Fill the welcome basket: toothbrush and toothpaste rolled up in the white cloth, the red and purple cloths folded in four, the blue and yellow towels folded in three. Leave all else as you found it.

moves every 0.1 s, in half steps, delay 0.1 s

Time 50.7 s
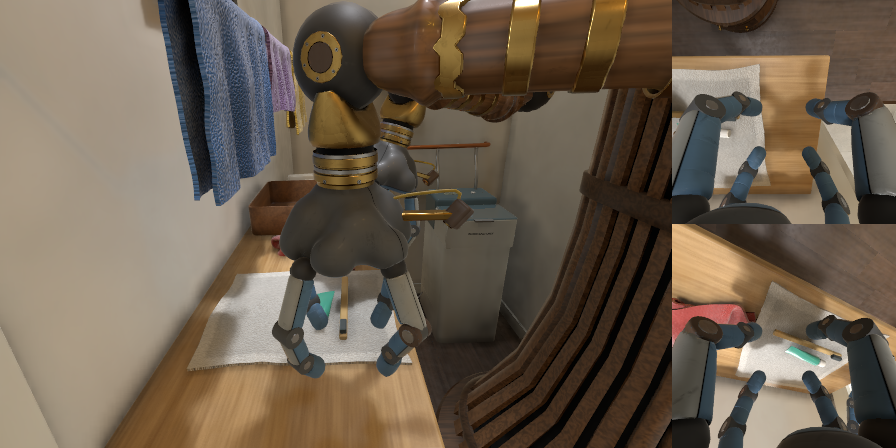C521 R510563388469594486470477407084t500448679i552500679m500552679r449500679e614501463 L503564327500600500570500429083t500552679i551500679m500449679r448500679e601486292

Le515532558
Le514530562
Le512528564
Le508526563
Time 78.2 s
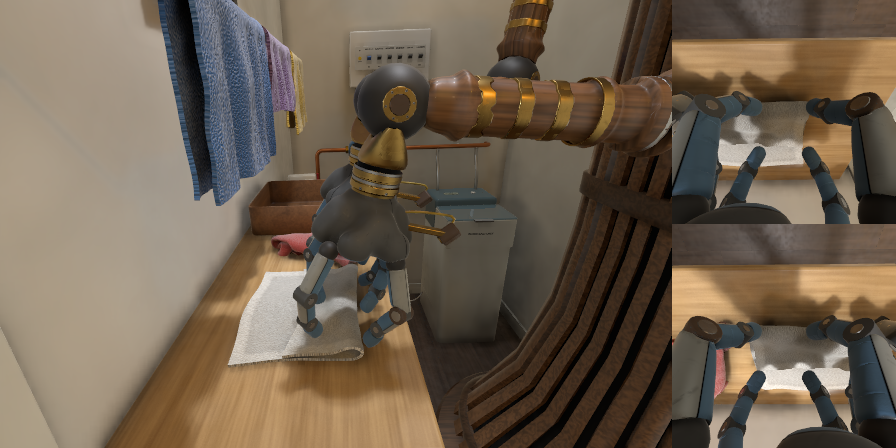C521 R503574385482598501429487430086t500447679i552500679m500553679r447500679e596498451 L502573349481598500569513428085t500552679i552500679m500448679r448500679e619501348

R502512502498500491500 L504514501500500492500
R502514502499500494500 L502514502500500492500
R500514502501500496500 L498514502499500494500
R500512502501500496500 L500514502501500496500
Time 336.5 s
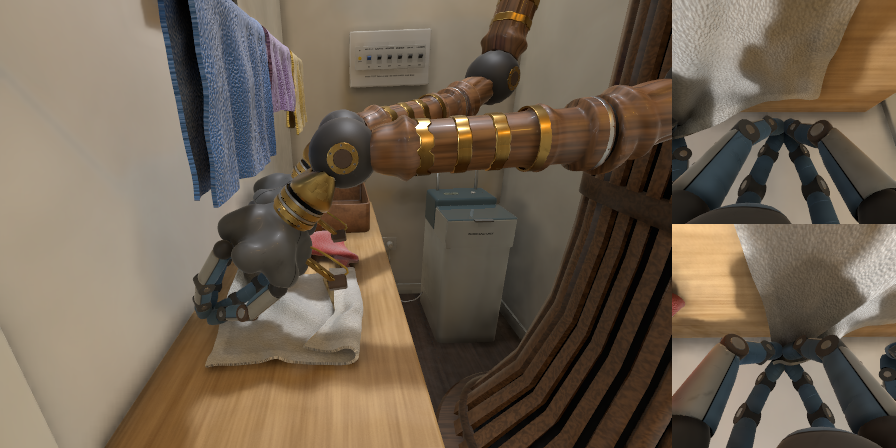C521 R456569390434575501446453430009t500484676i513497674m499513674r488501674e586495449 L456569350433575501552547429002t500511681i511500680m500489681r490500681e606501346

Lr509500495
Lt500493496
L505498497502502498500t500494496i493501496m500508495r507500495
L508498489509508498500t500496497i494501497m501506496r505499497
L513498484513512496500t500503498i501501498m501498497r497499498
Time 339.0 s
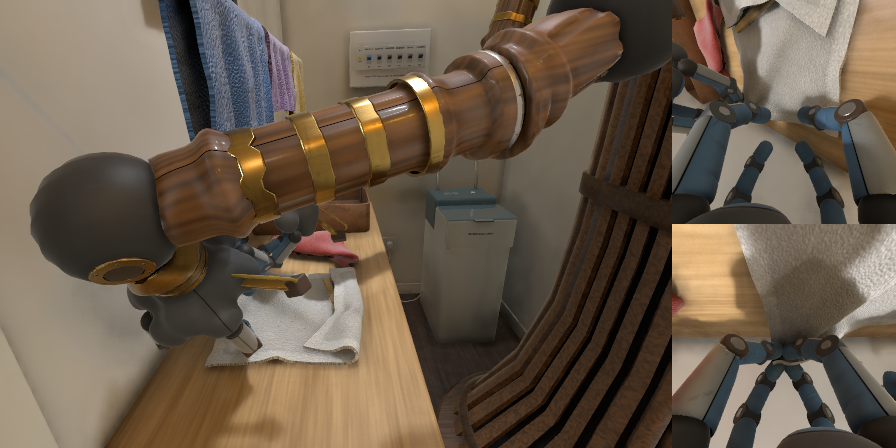C521 R456569390434575501446453430009t500484676i513497674m499513674r488501674e586495449 L460568349494571570566555449057t500539679i538500678m500462679r462500678e559484329

L495508505495500487500i503500500m500497500r497500500
L493510505496500487500t500504500i505500500m500495500r495500500
L495512505496500491500t500502500i501500500m500499500r499500500
L497512504495500495500t500505500i505500500m500495500r495500500
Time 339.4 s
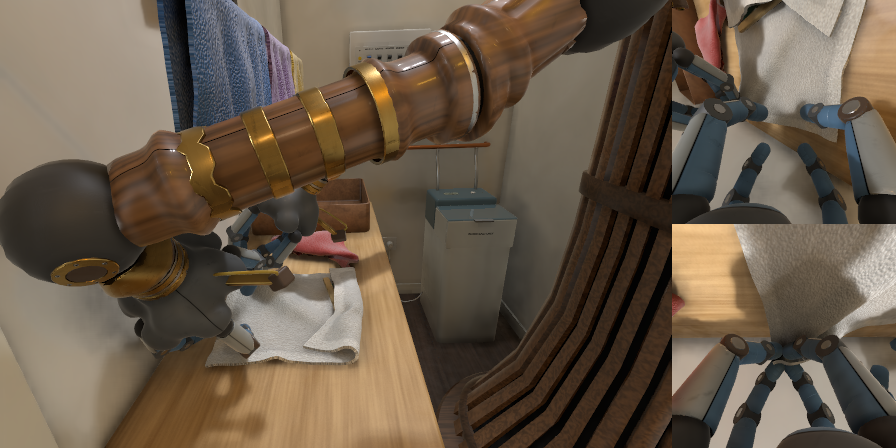C521 R456569390434575501446453430009t500484676i513497674m499513674r488501674e586495449 L458571350501574568571547447066t500543679i543500678m500457679r457500679e551479328

L502512502496500497500
L502510500
L504510501500500500500
L502508502
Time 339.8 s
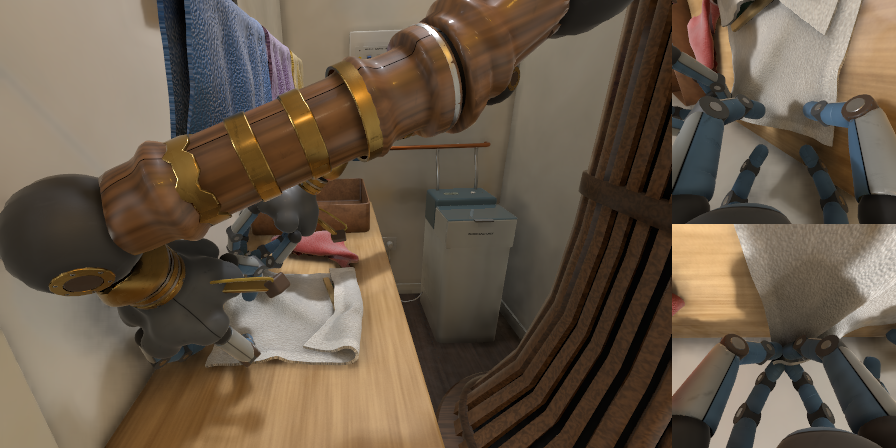C521 R456569390434575501446453430009t500484676i513497674m499513674r488501674e587495449 L458574349503574567571546447074t500547679i546500679m500454679r453500679e548476327

L502506502
L504504503
hold
hold
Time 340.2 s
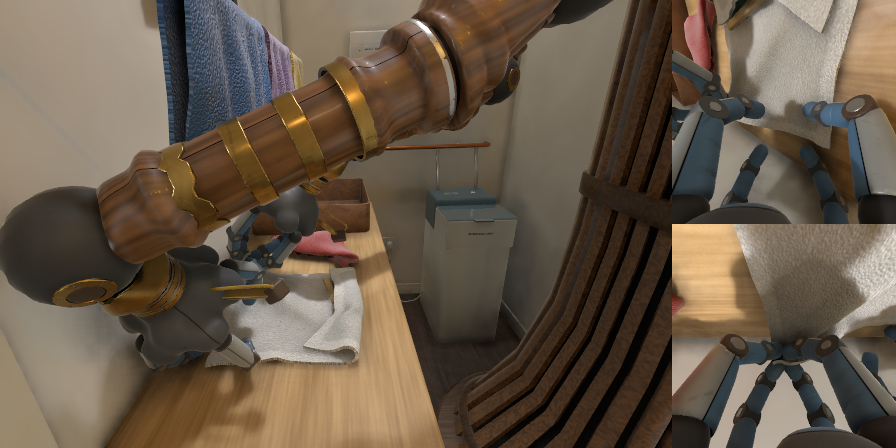C521 R456569390434575501446453430009t500484676i513497674m499513674r488501674e586495449 L458575349503574567571545447073t500546678i547500679m500454679r453500679e546475327

hold
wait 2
L506498501t500499500i498500500m500502500r502500500
L506500501t500496499i493500498m500507498r507500498
R502498502 L506500501t500497500i496500500m500504500r504500500
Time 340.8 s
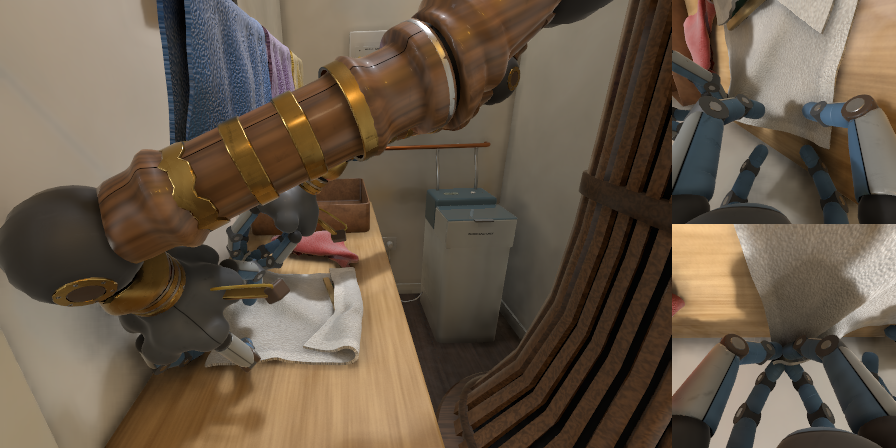C521 R456569390434575501446453430009t500484676i513497674m499513674r488501674e586495449 L458575349503574567571545447070t500544678i546500678m500455679r454500678e546475327

L506500499t500499500m500502499r502500499
L508500500t500496499i493500498m500507498r507500498
L508500500t500498501i497500501m500503501r503500501
L508500500i497500501
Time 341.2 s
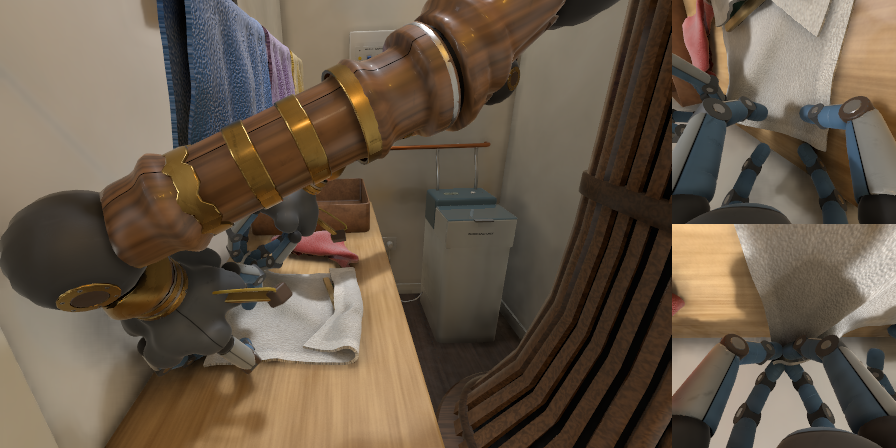C521 R456569390434575501446453430009t500484676i513497674m499513674r488501674e586495449 L459576349503574567571545447059t500539677i539500677m500461677r461500677e547475327

L508500500t500499502i498500502m500501502r501500502
L508500500t500498501i496500500m500504500r504500500
L508500500t500497501i495500500m500505500r505500500
L508502500t500497501i496500500m500505500r505500500
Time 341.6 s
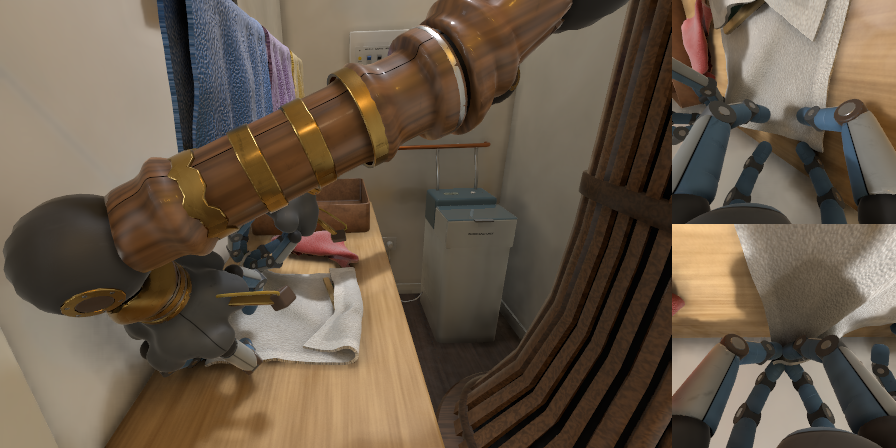C521 R456569390434575501446453430009t500484676i513497674m499513674r488501674e586495449 L460576348502574567571546447052t500535678i536500679m500464679r463500679e548476326

L508500500t500499500i496500499m500504499r503500499
L508500502t500495498i489500496m500511496r510500496
L508500502t500491496i482500493m500517493r516501493
L506500499t500491496i484500493m500515493r515501493
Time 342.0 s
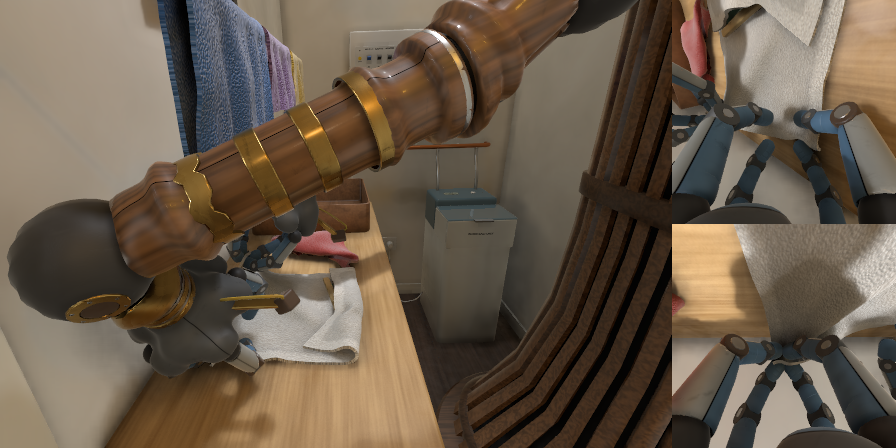C521 R456569390434575501446453430009t500484676i513497674m499513674r488501674e586495449 L461577347503574567571546447037t500528676i528500677m500472676r471500676e549477326

L506500499r510500496
L506500501t500496499i495500498m500505498
L508498502m500502500
L508498500r502500500
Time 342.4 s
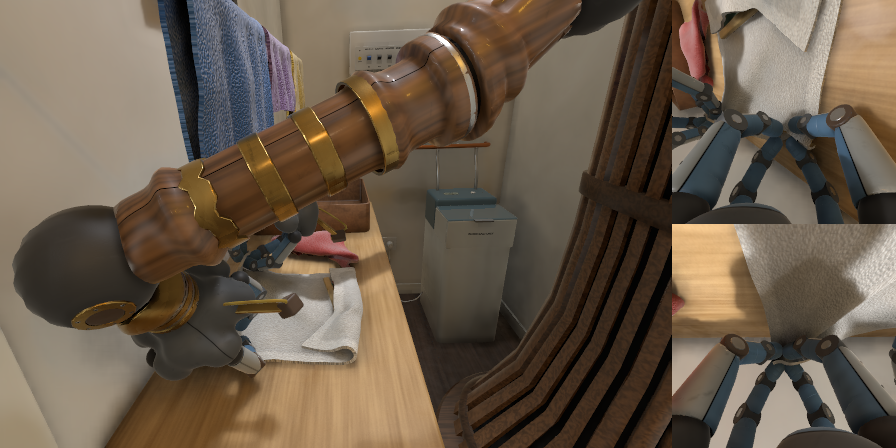C521 R456569390434575501446453430009t500484676i513497674m499513674r488501674e586495449 L462578347503574567571546447016t500520673i514500671m500485671r484500671e549477326

L508500500t500498500i498500500m500502500r503500500
L508502500
Lt500498500i498500500m500502500
L508500500t500498500i498500500m500503500r503500499
